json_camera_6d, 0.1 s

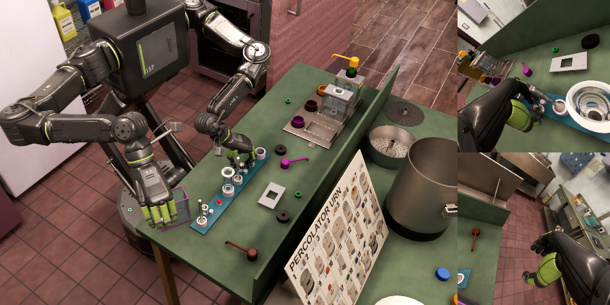R -156 141 972, 1 69 72, 47 64 -61, 50, tips 15 14 124, 21 79 125, 4 80 125, -12 80 122, -27 82 109. L 43 40 1374, 2 68 73, -98 14 -11, 30, tips 15 -25 124, 24 -70 126, 6 -70 125, -10 -41 66, -21 -39 59. Base. Camera 1066, -1 -69 -73
{"right": {"position": [-0.156, 0.141, 0.972], "rotation": [0.884, -0.345, 0.315, 0.468, 0.636, -0.614], "gripper": 0.050, "thumb": [0.015, 0.014, 0.124], "index": [0.021, 0.079, 0.125], "middle": [0.004, 0.080, 0.125], "ring": [-0.012, 0.080, 0.122], "little": [-0.027, 0.082, 0.109]}, "left": {"position": [0.043, 0.040, 1.374], "rotation": [0.178, 0.718, -0.673, -0.984, 0.143, -0.108], "gripper": 0.030, "thumb": [0.015, -0.025, 0.124], "index": [0.024, -0.070, 0.126], "middle": [0.006, -0.070, 0.125], "ring": [-0.010, -0.041, 0.066], "little": [-0.021, -0.039, 0.059]}, "base": [0.000, 0.000, 0.000]}

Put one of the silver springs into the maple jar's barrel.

{"right": {"position": [-0.156, 0.141, 0.972], "rotation": [0.884, -0.346, 0.315, 0.468, 0.636, -0.614], "gripper": 0.051, "thumb": [0.015, 0.015, 0.124], "index": [0.021, 0.080, 0.125], "middle": [0.004, 0.079, 0.125], "ring": [-0.012, 0.081, 0.122], "little": [-0.027, 0.082, 0.109]}, "left": {"position": [0.044, 0.043, 1.378], "rotation": [0.179, 0.717, -0.674, -0.984, 0.144, -0.107], "gripper": 0.030, "thumb": [0.015, -0.023, 0.125], "index": [0.024, -0.069, 0.126], "middle": [0.006, -0.071, 0.126], "ring": [-0.010, -0.040, 0.066], "little": [-0.021, -0.038, 0.059]}, "base": [0.000, 0.000, 0.000]}
